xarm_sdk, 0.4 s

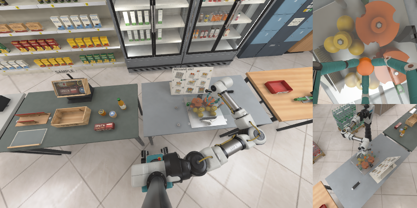R 493 -573 137, 0 -2 -100, 58 -81 2, 27, tips 0 -19 198, 17 11 199, -18 12 199. Base. Camera 67 -21 1014, 48 -5 -87, -12 -99 -1
arm.set_servo_cartesian([493.5, -572.8, 136.8, 179.0, 1.0, 35.7])
arm.set_gripper_position(133)
arm.move_thumb(0.0, -18.7, 198.2)
arm.move_index(16.6, 11.1, 199.0)
arm.move_middle(-18.2, 11.9, 199.1)
base.move(0.0, 0.0, 0.0)

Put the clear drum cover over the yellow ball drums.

arm.set_servo_cartesian([493.0, -572.8, 130.8, 179.0, 1.0, 35.7])
arm.set_gripper_position(61)
arm.move_thumb(0.0, 4.4, 190.2)
arm.move_index(-18.5, -6.9, 182.0)
arm.move_middle(17.8, -7.1, 181.4)
base.move(-0.1, 0.0, 0.0)
